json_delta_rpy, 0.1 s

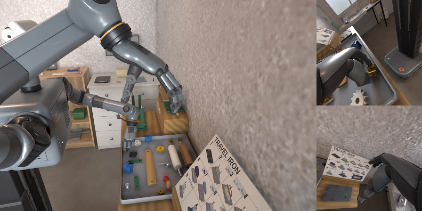R 412 -331 589, 0 0 -100, 91 -42 0, 96, tips 17 -13 122, 29 106 123, 6 107 125, -18 107 121. L 374 240 24, -11 2 -99, 17 99 0, 14, tips 17 -24 123, 25 -66 124, 6 -44 69, -13 -41 61. Base. Camera 340 -730 775, 20 88 -44, 97 -22 1

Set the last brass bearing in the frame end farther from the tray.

{"left": {"position": {"x": 0.0, "y": 0.1, "z": 0.7}, "grip": 0.00, "middle": {"middle_x": 0.0, "middle_y": 0.0, "middle_z": -1.9}, "ring": {"ring_x": 0.0, "ring_y": 0.0, "ring_z": -1.5}}}
